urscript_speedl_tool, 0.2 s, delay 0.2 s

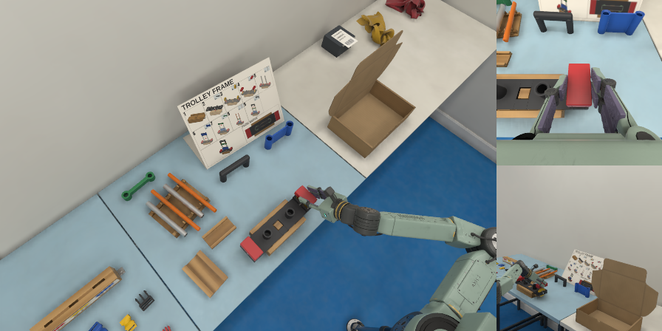R 249 1022 405, -52 64 57, 74 0 68, 39. Base. Camera 1142, 3 89 46, 100 -3 0

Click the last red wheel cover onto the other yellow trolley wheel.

speedl(in_tool([-0.017, 0.001, 0.014, 0.00, 0.00, 0.00]), a=5)
rq_move(197)
set_base([0.000, 0.000, 0.00])
